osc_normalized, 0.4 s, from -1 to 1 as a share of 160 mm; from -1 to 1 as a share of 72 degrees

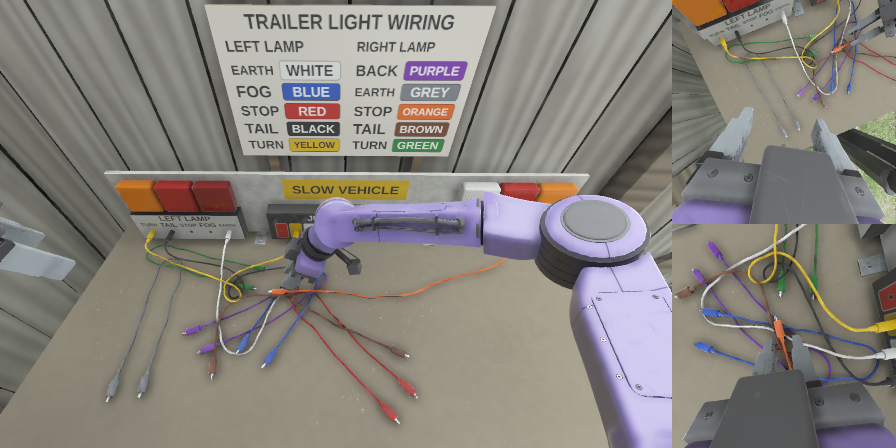R 493 105 70, 3 49 -87, 100 -4 0, 23. L 377 405 302, 32 -20 -93, -54 -84 0, 80. Base. Head 0 46. Camera 131 2 621, 69 0 -72, 1 -100 0

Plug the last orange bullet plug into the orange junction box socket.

[-0.011, -0.550, 0.011, 0.004, -0.004, -0.084, 0.61, 0.000, 0.000, 0.000, 0.000, 0.000, 0.000, -0.69, 0.000, 0.000, 0.000, 0.000, 0.000]
